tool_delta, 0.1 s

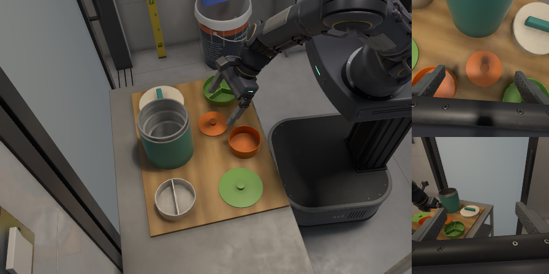R 135 564 1092, -79 11 -60, -60 0 80, 110. L -2 794 646, -48 86 -17, -39 -4 92, 110. Base. Camera 1685, -5 83 56, 100 6 0

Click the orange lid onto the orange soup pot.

R500500500500500500500 L496511500507505495500 B500500500
